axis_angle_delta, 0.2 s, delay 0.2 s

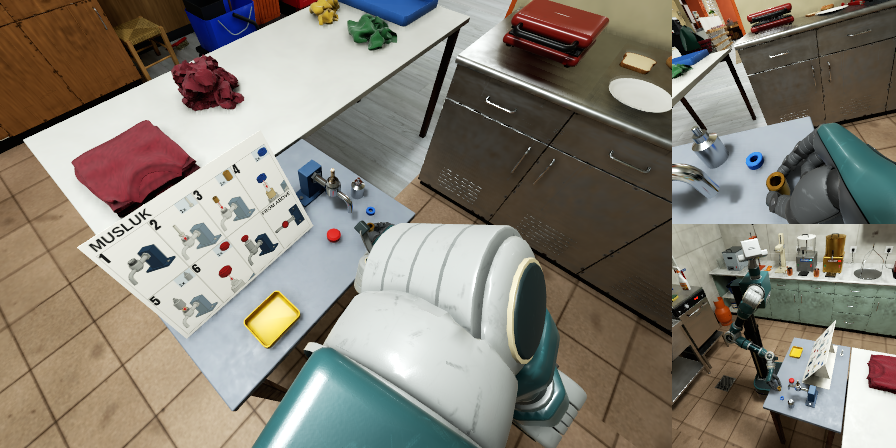R 241 -484 24, 66 -39 -64, -50 -86 1, 9, tips 16 30 125, 16 63 126, 7 46 63, -10 43 56, -22 42 51. Base. Head -57 57. Camera 87 -62 729, 29 -45 -84, -84 -54 0

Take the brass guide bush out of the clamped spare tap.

position: 0.0 0.0 0.0; gripper: 1.9; thumb: 0.0 -0.8 0.0; index: 0.0 0.8 0.0; middle: 0.0 0.0 0.2; ring: 0.0 -0.1 0.2; little: 0.0 -0.1 0.2
base: 0.0 0.0 0.0
head: 0.0 -0.1
